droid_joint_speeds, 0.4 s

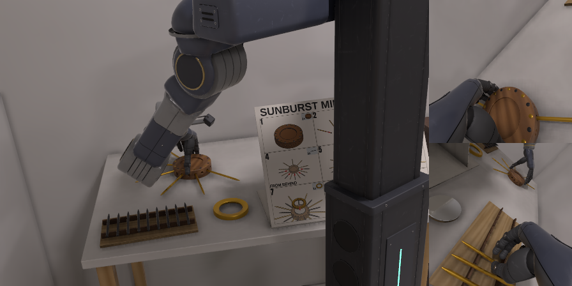R joints 90 71 -108 66 120 -66 -99, 370 -456 847, 0 1 -100, 46 89 1, 10, tips 15 35 125, 24 59 126, 6 59 126, -10 40 66, -21 39 60. L joints 18 43 -64 64 42 -50 -7, 573 12 831, 0 0 -100, -75 66 0, 96, tips 15 17 121, 21 -111 122, 4 -111 124, -13 -105 122, -28 -102 103. Torso joints 647. Base. Camera -626 634 1479, 79 -47 -40, -54 -84 -9

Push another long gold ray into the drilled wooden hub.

[-0.04, -0.09, -0.01, -0.10, -0.05, 0.03, -0.05, 0.90, 0.000, 0.000, 0.000, 0.000, 0.000, 0.000, 0.000, 0.000, 0.000, 0.000, 0.000, 0.000, 0.000, 0.000, 0.000, 0.00, 0.00, 0.00, 0.00, 0.00, 0.00, 0.00, 0.00, 0.000, 0.000, 0.000, 0.000, 0.000, 0.000, 0.000, 0.000, 0.000, 0.000, 0.000, 0.000, 0.000, 0.000, 0.000, 0.000, 0.000, 0.000, 0.000]
